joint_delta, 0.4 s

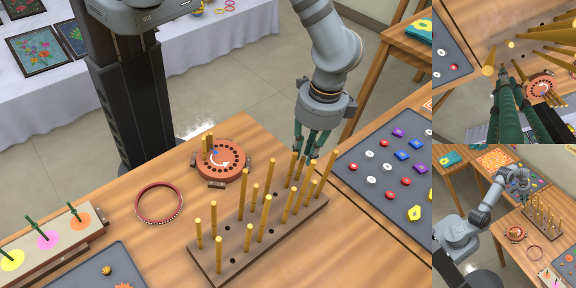R joints 18 -33 64 73 -13 50 -13, 653 69 133, 1 0 -100, 26 -97 0, 24. Torso joints 863. Base. Camera 879 -428 752, -49 44 -75, 67 74 -1

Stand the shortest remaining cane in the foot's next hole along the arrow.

R502498501503501495501484 B500500500
